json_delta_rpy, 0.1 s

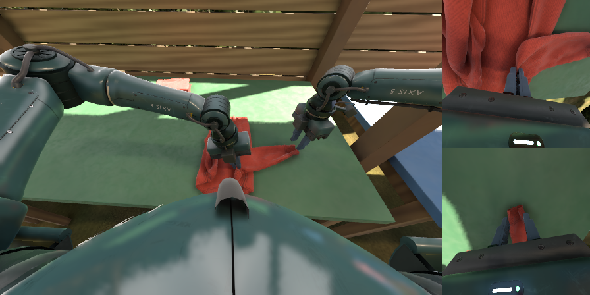R 442 -239 54, 1 0 -100, -97 -25 -1, 31. L 358 -33 30, -1 -29 -96, 0 -96 29, 4. Base. Head 3 52. Camera 105 4 435, 62 3 -78, 5 -100 0

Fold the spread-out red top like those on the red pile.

{"right": {"position": {"x": -0.5, "y": 0.5, "z": -3.0}}, "left": {"grip": 0.01}}
